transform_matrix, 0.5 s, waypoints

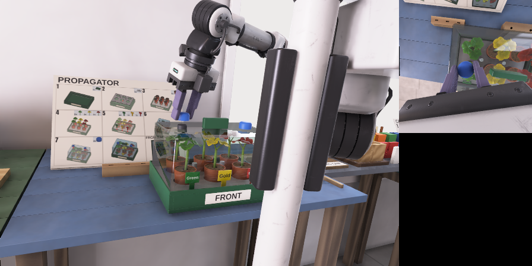R 450 259 206, 28 18 -94, 54 -84 0, 32. Base. Camera -192 327 301, 96 -17 -21, -16 -98 8
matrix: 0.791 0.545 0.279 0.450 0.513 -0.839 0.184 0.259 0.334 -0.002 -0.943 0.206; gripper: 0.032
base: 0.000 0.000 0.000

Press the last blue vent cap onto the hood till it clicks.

matrix: 0.791 0.544 0.279 0.450 0.512 -0.839 0.183 0.258 0.334 -0.002 -0.943 0.192; gripper: 0.000
